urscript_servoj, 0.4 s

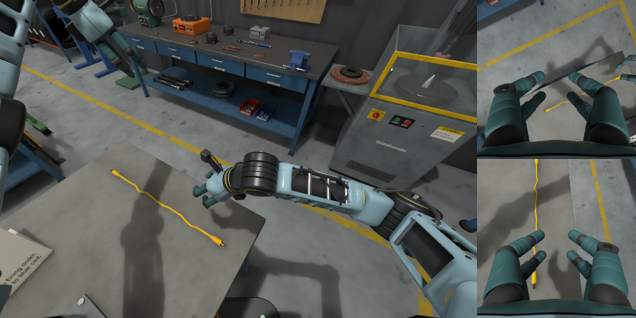R joints 53 25 -70 122 42 -72 120, 409 85 155, 37 56 -75, 83 -55 0, 34, tips 19 -25 131, 19 25 131, -19 25 131, -19 -25 131. L joints 101 28 -55 37 81 -106 45, 634 276 390, 22 -34 -91, -84 -54 0, 34, tips 19 25 131, 19 -25 131, -19 -25 131, -19 25 131. Torso joints 751. Base. Head 0 49. Camera 132 0 588, 66 0 -75, 0 -100 0
servoj([0.9324, 0.4357, -1.2153, 2.1375, 0.7346, -1.2637, 2.0973]) # right
rq_move(178) # right
set_thumb([0.019, -0.025, 0.131]) # right
set_index([0.019, 0.025, 0.131]) # right
set_middle([-0.019, 0.025, 0.131]) # right
set_ring([-0.019, -0.025, 0.131]) # right
servoj([1.7710, 0.4866, -0.9570, 0.6428, 1.4109, -1.8432, 0.7819]) # left
rq_move(178) # left
set_thumb([0.019, 0.025, 0.131]) # left
set_index([0.019, -0.025, 0.131]) # left
set_middle([-0.019, -0.025, 0.131]) # left
set_ring([-0.019, 0.025, 0.131]) # left
set_torso([0.751])
set_base([0.000, 0.000, 0.0000])
set_head([-0.0017, 0.8508])

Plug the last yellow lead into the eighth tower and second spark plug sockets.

servoj([0.9858, 0.3368, -1.2474, 2.0850, 0.8242, -1.4462, 2.1239]) # right
servoj([1.5915, 0.5454, -0.9781, 0.6902, 1.3841, -1.8125, 0.5079]) # left
set_base([0.000, 0.000, -0.0001])
